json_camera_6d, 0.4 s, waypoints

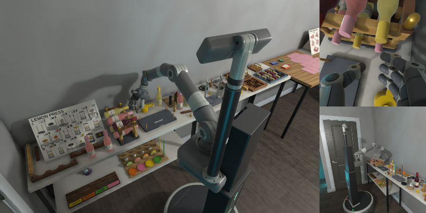R -192 18 1611, -35 90 25, -65 -43 63, 33, tips 0 -30 176, 30 26 178, 0 26 178, -30 26 178. Base. Camera 1906, -1 -79 -62
{"arm": {"position": [-0.192, 0.018, 1.611], "rotation": [-0.673, -0.063, -0.737, -0.650, -0.425, 0.630], "gripper": 0.033, "thumb": [0.000, -0.030, 0.176], "index": [0.030, 0.026, 0.178], "middle": [0.000, 0.026, 0.178], "ring": [-0.030, 0.026, 0.178]}, "base": [0.000, 0.000, 0.000]}

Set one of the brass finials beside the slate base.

{"arm": {"position": [-0.221, 0.024, 1.648], "rotation": [-0.416, 0.316, -0.853, -0.895, -0.311, 0.321], "gripper": 0.033, "thumb": [0.000, -0.029, 0.176], "index": [0.030, 0.027, 0.178], "middle": [0.000, 0.027, 0.178], "ring": [-0.030, 0.027, 0.178]}, "base": [0.000, 0.000, 0.000]}
